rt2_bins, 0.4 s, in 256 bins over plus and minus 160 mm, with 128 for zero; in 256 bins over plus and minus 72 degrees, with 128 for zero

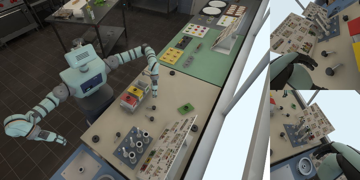R 481 -379 302, 0 0 -100, 82 58 0, 64, tips 13 1 105, 20 77 105, 5 77 105. L 521 290 132, -3 -1 -100, -82 58 2, 56, tips 13 -5 104, 20 -73 105, 5 -74 105. Base. Camera 983 -240 1019, -51 39 -77, 67 74 -7

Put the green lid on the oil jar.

0 128 128 128 128 128 128 50 128 128 128 128 128 128 128 128 128 204 174 106 128 127 172 78 128 128 128 128 128 128 128 128 128 128 128 128
